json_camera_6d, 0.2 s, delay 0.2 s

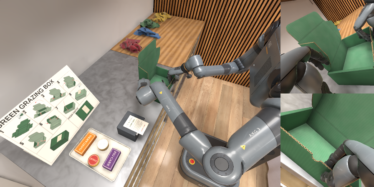R 217 -78 1005, -1 66 75, -90 -34 29, 0, tips 17 37 123, 24 51 125, 6 51 124, -13 49 120. L 31 -14 842, -1 38 93, 6 93 -37, 79, tips 16 1 125, 28 -94 126, 6 -93 126, -15 -69 116. Base. Camera 1555, -1 -67 -75
{"right": {"position": [0.217, -0.078, 1.005], "rotation": [-0.445, 0.668, -0.596, -0.895, -0.341, 0.286], "gripper": 0.000, "thumb": [0.017, 0.037, 0.123], "index": [0.024, 0.051, 0.125], "middle": [0.006, 0.051, 0.124], "ring": [-0.013, 0.049, 0.120]}, "left": {"position": [0.031, -0.014, 0.842], "rotation": [0.998, -0.047, 0.034, 0.056, 0.925, -0.375], "gripper": 0.079, "thumb": [0.016, 0.001, 0.125], "index": [0.028, -0.094, 0.126], "middle": [0.006, -0.093, 0.126], "ring": [-0.015, -0.069, 0.116]}, "base": [0.000, 0.000, 0.000]}

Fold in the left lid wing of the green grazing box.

{"right": {"position": [0.219, -0.071, 1.010], "rotation": [-0.444, 0.670, -0.594, -0.896, -0.333, 0.295], "gripper": 0.001, "thumb": [0.021, 0.066, 0.110], "index": [0.022, 0.031, 0.115], "middle": [0.006, 0.049, 0.124], "ring": [-0.013, 0.043, 0.117]}, "left": {"position": [0.030, -0.014, 0.842], "rotation": [0.998, -0.048, 0.033, 0.057, 0.925, -0.375], "gripper": 0.096, "thumb": [0.017, 0.013, 0.121], "index": [0.029, -0.106, 0.123], "middle": [0.006, -0.107, 0.124], "ring": [-0.013, -0.040, 0.068]}, "base": [0.000, 0.000, 0.000]}
